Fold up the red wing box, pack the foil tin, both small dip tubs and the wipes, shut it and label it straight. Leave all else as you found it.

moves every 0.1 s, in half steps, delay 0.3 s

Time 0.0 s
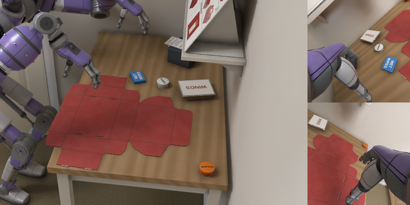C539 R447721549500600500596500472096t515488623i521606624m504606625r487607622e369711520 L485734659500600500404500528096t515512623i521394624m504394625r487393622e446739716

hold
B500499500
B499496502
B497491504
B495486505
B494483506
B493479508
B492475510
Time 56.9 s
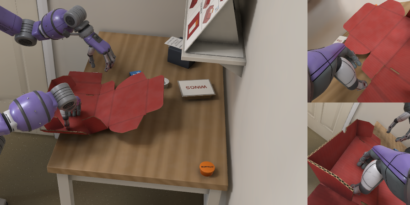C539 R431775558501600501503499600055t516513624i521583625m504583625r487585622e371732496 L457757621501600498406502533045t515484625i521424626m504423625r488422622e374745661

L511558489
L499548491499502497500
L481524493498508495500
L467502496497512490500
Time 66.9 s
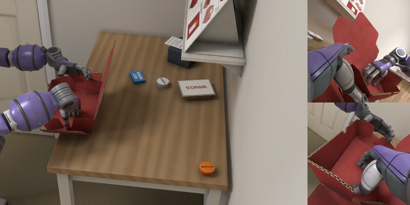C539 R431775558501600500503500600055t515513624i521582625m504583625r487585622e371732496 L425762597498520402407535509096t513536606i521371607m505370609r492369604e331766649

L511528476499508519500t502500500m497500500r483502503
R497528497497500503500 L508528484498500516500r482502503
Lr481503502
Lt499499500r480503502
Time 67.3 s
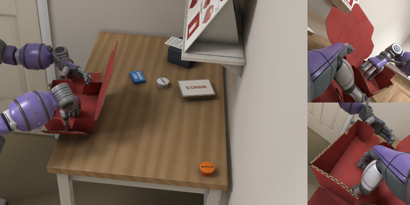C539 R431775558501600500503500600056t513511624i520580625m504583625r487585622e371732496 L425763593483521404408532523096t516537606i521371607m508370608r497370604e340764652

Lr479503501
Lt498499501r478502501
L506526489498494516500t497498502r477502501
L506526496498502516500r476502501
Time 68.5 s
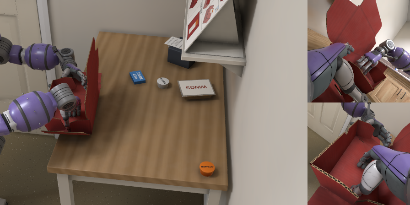C539 R431775557501600500503499600056t513511623i521581625m504584625r487585622e371733496 L423765593470520407412531535096t513536607i521371607m504369608r491371605e344763652

hold
L508518507t489495505
Lt485484511
Lt486473514
hold
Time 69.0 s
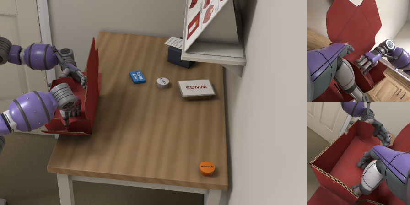C539 R431775558501600500503499600056t513511624i521581625m504584625r487585622e371732496 L422765593470520407412531535096t515537607i521371607m504369608r491370605e344763652

Lt497481506
Lt498490503
hold
hold
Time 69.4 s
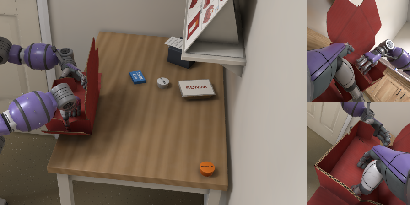C539 R431775558501600500503500600056t513511624i521581625m504584625r487585622e371732496 L422765594470520407412531535096t500517619i521371607m504369608r491371605e344763653

Lt499495501
Lt501494502
hold
hold
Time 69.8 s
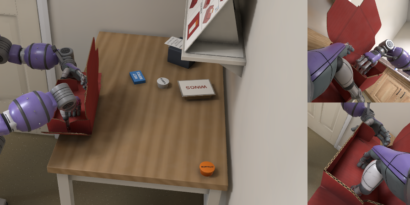C539 R431775558501600500503499600056t513511624i521581625m504583625r487585622e371733496 L422765594470520407412531535096t499511621i521371607m504369608r491371605e344763653

R497504501t502499501
R498476506t502498501i500504501m500502501r500501500
R503444510500500500500t501497500i500504500m500502500r500502500
R506424507t500497500i500503500m500502500r500502500 Lt500496501
R511420500503502499500m500502500 Lt500495501r476505501
R514416490507504498500 Lt500494501r476505501
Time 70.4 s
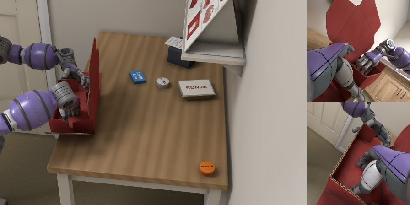C539 R431774558500600499503501600059t515510624i521584625m504584625r487585622e372732496 L423765594470520407411531535096t500507622i521371607m504369608r491368603e344763653

R515428465513504499500 Lt500493501
R518444441518506498500 Lt501493501
R518462419522510498500
R518476406526510495500 Lt501495501
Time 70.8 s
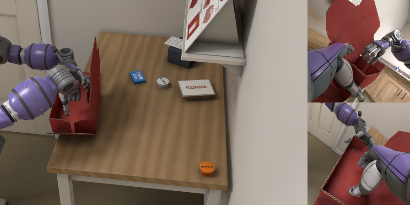C539 R433756558502600502505498600065t515507624i521587625m504587625r487587622e375726494 L423765594471520406411531534096t500505622i521371607m504369608r490368603e343763653

R517484404526510495500 Lt500494501
R517486404527510495500e464496465 Lt499493501
R509494407528510494500 Lt500493501
R503502407530512494500 Lt500493501
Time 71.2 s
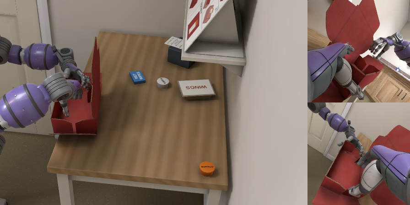C539 R436746542505598518510481598065t515507624i521587625m504587625r487587622e369724486 L423765594471520406411531534096t501502622i521371607m504369608r490367603e343763653

R498508409532514495500
R497512418530512494500
R496518419531512492500 Lt501496501
R493524429530512494500 Lt501495501
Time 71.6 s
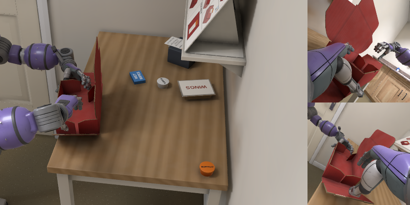C539 R438743522512591539517459590065t515507624i521587625m504587625r487587622e361725479 L423765594471520406411531534096t500497623i521371607m504369608r489367602e343763653

R495520462518508498500 Lt500496501
R501510492504502500500
L500502500500500500500
hold
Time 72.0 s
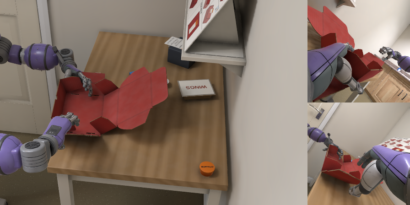C539 R438746505521579558523438575065t515507624i521587625m504587625r487587622e356728477 L423767594471519406409526533096t501490624i521371607m504369608r466372604e343763653

L500500500
R500500500500500500500 L500500500
R499508497503502499500
R497534492509504499500
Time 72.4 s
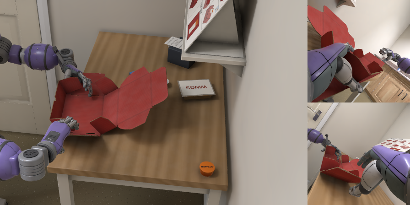C539 R438747504521577560523437574065t515507624i521587625m504587625r487587622e356728478 L423767594471519406409525533096t501489625i521371607m504369608r466372604e343763653

R495554490516506497500
R496558494516506497500
R498544499510504497500
R500524500504502500500 Lt500499500
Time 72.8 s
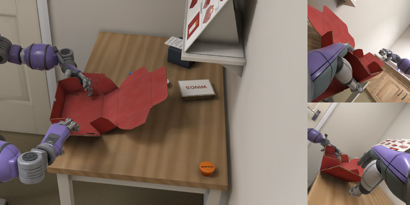C539 R438750503523575562524434572065t515507624i521587625m504587625r487587622e356730479 L423767594471519406409525533096t501488625i521371607m504369608r466372604e343763653

hold
hold
hold
hold
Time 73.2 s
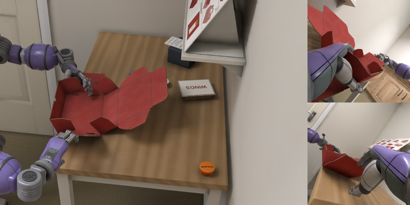C539 R437760503526569567525428565065t515507624i521587625m504587625r487587622e357734482 L423767594471519406409525533096t501489625i521371607m504369608r466372604e343763653

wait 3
Lt510534491i500501501m500502501r515499502
Lt511546483i500499500m500500499r519497501
Lt511539483m500500499
Lt507519488i500499499r508498499
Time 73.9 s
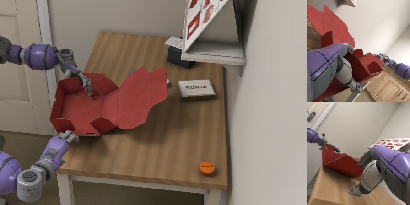C539 R437760503526570567525428565065t515507624i521587625m504587625r487587622e357734482 L423767594471519406409525533096t501489625i521371607m504370608r467372604e343763653

hold
hold
Lt500501499r501500500
hold
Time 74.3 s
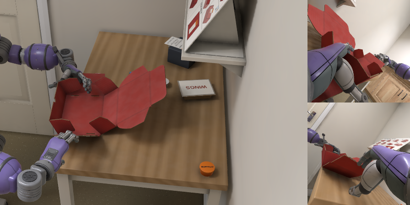C539 R437760503526570567525428565065t515507624i521587625m504587625r487587622e357734482 L423767594471519406409525533096t514535607i521370607m504370608r486369605e343763653

hold
R499480502488494504500t500501500r500498500
R501458503476488506500t501507500i500497500m500498500
R503448503471484508500t500502500i500498500
R502452505471484508500t500507500i500496500m500497500
R503452510469484508500t500498500i500499500m500499500
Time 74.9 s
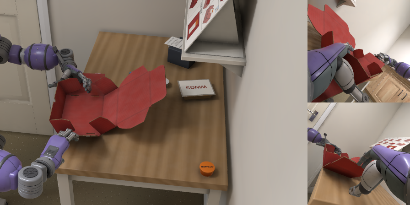C539 R437757503523574563524433570064t515508624i521587625m504587625r487586622e357733481 L423767594471519406409525533096t515536606i521370607m504370608r488369604e343763653

R501452513469484508500t500498500
R502454522470484506500i500501500
R503458531470484506500
R502458541470484506500e526464504
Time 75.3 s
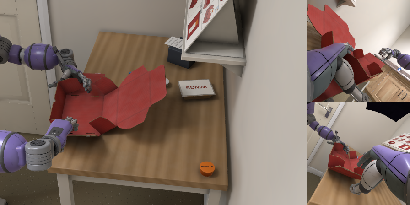C539 R437746504511588547518452586057t515511624i521583625m504584625r487585622e361724478 L423767594471519406409525533096t515536606i521370607m504370608r488369604e343763653

R501460548471486504500
R503464561471486502500
R503472576474486501500
R504486591478488502500
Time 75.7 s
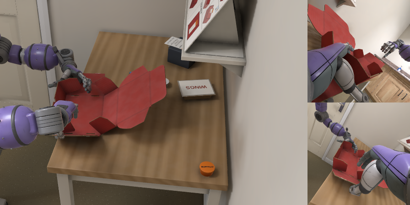C539 R437738510503597526509474596060t515510624i521584625m504585625r487585622e367716479 L423767594471519406409525533096t515536606i521370607m504370608r488369604e343763653

R503500599482492502500
R503516595485494499500
R501528588490496498500 L499496502
R498540572496498500500 L499478508
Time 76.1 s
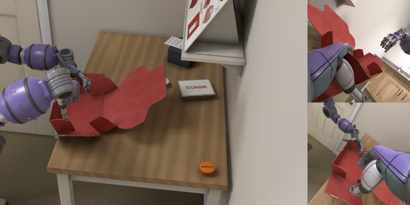C539 R438733528500600507500493600060t515510624i521584625m504585625r487585622e374713484 L423767594471519406409525533096t515536606i521370607m504370608r488369604e343763653

R498552561497500501500 L498458516
R498558551 L497446520
R498560546e498526516 L500444522
R497566535 L516448519500500504500
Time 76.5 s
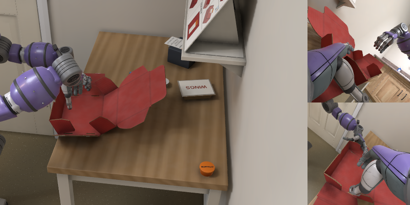C539 R437740545500600500497500600060t515510624i521584625m504585625r487585622e379716492 L423763595471519406409525533096t515536606i521370607m504370608r488369604e343763654

R499572525 L536452518503498510500
R500576511 L557466513504498512500
R500574504 L572476508505498515500
R500568500 L577480506506498517500
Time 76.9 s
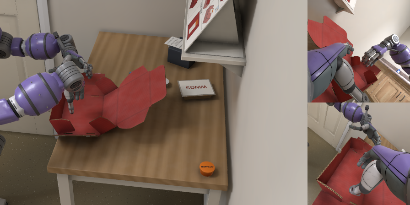C539 R437754554500600499497501600060t515510624i521584625m504585625r487585622e379722497 L425752600471519406408523533096t515536606i521370607m504370608r488369604e344760659

R500556500 L575486505506496517500
R500544500 L572494502504496517500
R500534500498500499500 L565506499505496515500
R501528498 L541526494
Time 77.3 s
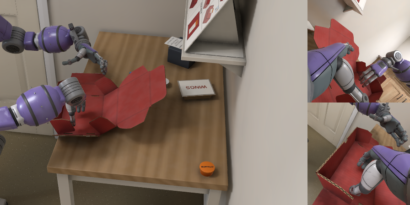C539 R437770555500600500497500600060t515510624i521584625m504585625r487585622e376729499 L441746602469519407406510533096t515536606i521370607m504370608r488369604e358755661

R498524499 L514544490
R499526497 L486544491498500495500
Ri500501500 L465534495496502488500
R499524497497500501500 L454524502493504478500
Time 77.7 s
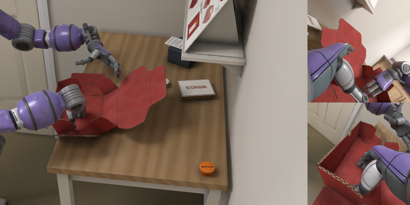C539 R437775556500600500497500600059t515510624i521584625m504584625r487585622e375731500 L452749601469519407405502531096t515536606i521370607m504370608r488369604e370749658

Ri500502500 L448518502491506473500
L448518502492504476500
Rm500502501 L449520498493500478500
Ri499503501 L455524494494494483500
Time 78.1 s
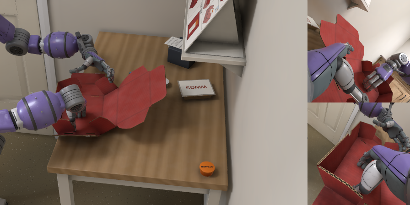C539 R437775556501600500497500600059t515509624i521583625m504583625r487585622e375731501 L444756601470519407407514533096t515536606i521370607m504370608r488368604e364754656

Rm499502501 L461524490496488488500r498502501
L474522484497480492500
Rm499503501 L487520478498474495500r496503502
L498516478499472497500
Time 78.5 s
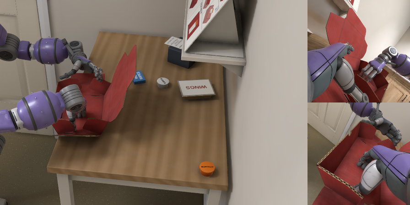C539 R437775556501600500497500600059t515509624i521583625m504583625r487585622e375732501 L433760600476519405410531529096t515536606i521370607m504370608r490368603e353760654

R499526497i499504500 L501512479499474502500
L503510480499476504500r495502502e460510481
L505510481499478504500e465506491
Rt500500501m500503501 L505508487498486506500r494503502
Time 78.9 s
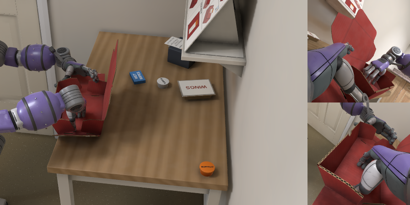C539 R437775556501600501497499600059t515509624i521583626m504584625r487585622e375732501 L431763595495520402408537512096t515536606i521370607m504370608r490369603e340765649

Lr493503503
Ri500505500
Lr492502502
Lt501500500
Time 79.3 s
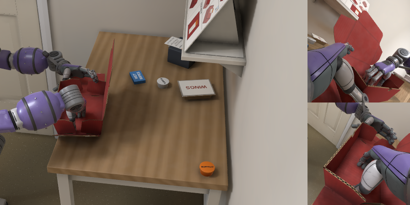C539 R437775556501600500497500600059t515509624i521583625m504584625r487585622e375732501 L431763593508519402407537500096t515537606i521370607m504370608r490369604e333766646

L505508493
Rm500503501 L504510489499504508500r492502502
Rm500504501 L504512484498508510500
L506514485499512515500r491503502
Rt500499499 L505516487498514516500
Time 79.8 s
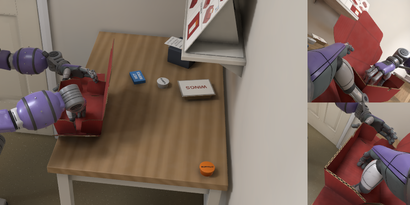C539 R437775556501600500497500600059t515510625i521584625m504584625r487585622e375731501 L431763593508519402407537500096t515537606i521370607m504370608r489369604e333766646

Ri499505500 L504520489498516516500
L505522491497516518500
L507524492499514521500r488502502
L507524494499512521500
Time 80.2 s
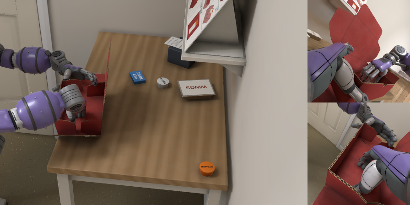C539 R437775556501600500497500600059t515510624i521584625m504584625r487585622e375732501 L431763590498520402406534509096t515537606i521370607m504370608r491370604e337766648

Rt501499501 L506522496499506519500r485502501
Lr483504502
Lt500499501m498500501r482504503
Ri500505501m500504502 Lr481505503
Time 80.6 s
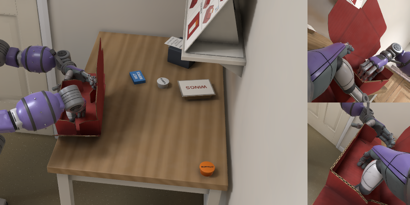C539 R437775555501600501497499600060t515510624i521584625m504584625r487585622e375732500 L430764589487519403406530519096t516537606i521370607m506369607r494368603e342764650

R500522500t501496500i500508500m500506501r500502500
R499500504t501495500m500507501 Lr480506503
R499474508i500509500 Lt499499500r479506503
R505440510500500500500t500498500i500501500 Lr478506503
R509422505503502499500t500501500i500496500m500498500e516466491
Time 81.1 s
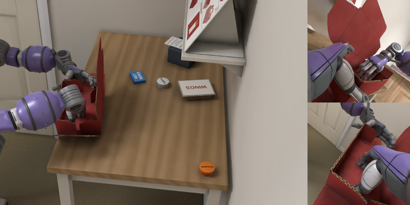C539 R437775555501600501497500600060t515510625i521584626m504584625r487585622e375732500 L430764589487520403406530519096t516536606i521370607m505369608r493368603e342764650

R511418498504504500500i500495500m500496499e516462487 Lt499499501r477506504
R518418487507504498500i500496500 Lr477507504
R522432459514508497500 Lr478507504
R526450431520512497500 Lt499499501
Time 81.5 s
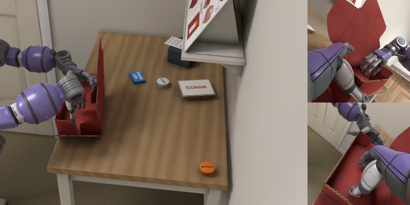C539 R437764557501600501498499600070t516506625i521591626m504591626r487587622e377728499 L430764589487520403406530519096t515537605i521370607m505369608r493369603e342764650

R527468412525516497500 Lr477507504
R526478409526516495500 Lr477508504
R523484404526518493500 Lr476508504
R518490406528518494500
